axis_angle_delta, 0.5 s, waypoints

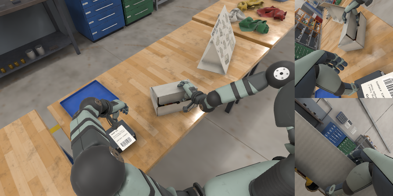R 596 -23 108, 54 18 -82, 84 -2 54, 65, tips 12 0 105, 17 77 106, 3 79 105, -10 78 102. L 468 307 204, 1 0 -100, -71 71 -1, 45, tips 13 -10 105, 17 -68 105, 4 -68 105, -10 -68 102. Base. Camera 24 268 814, 64 -12 -76, -26 -96 -7

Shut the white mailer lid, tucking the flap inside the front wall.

right position: -0.8 0.0 1.1; rotation: 0.04 1.00 -0.02 25.8; gripper: 7.1; thumb: 0.0 -0.4 0.0; index: 0.0 0.4 -0.1; middle: 0.0 0.2 0.0; ring: 0.0 0.5 0.0
left position: 0.0 0.0 0.0; gripper: 4.5; thumb: 0.0 0.1 0.0; index: 0.0 0.0 -0.1; middle: 0.0 0.1 0.0; ring: 0.0 0.0 0.0
base: 0.0 0.0 0.0
